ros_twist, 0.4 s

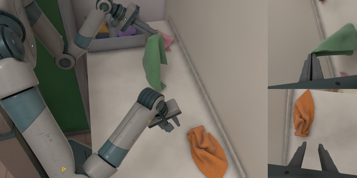R 571 -329 170, 42 13 -90, -91 6 -42, 40. L 640 91 324, 78 -28 -56, -53 19 -83, 3. Base. Camera 258 -855 1029, 20 65 -73, 95 -30 -1

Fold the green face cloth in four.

right_twist: {linear: {x: 0.000, y: 0.000, z: 0.000}, angular: {x: 0.00, y: 0.00, z: 0.00}}
right_gripper: {position: 0.040}
left_twist: {linear: {x: 0.000, y: 0.000, z: 0.000}, angular: {x: 0.00, y: 0.00, z: 0.00}}
left_gripper: {position: 0.000}
cmd_vel: {linear: {x: 0.000, y: 0.000}, angular: {z: 0.000}}
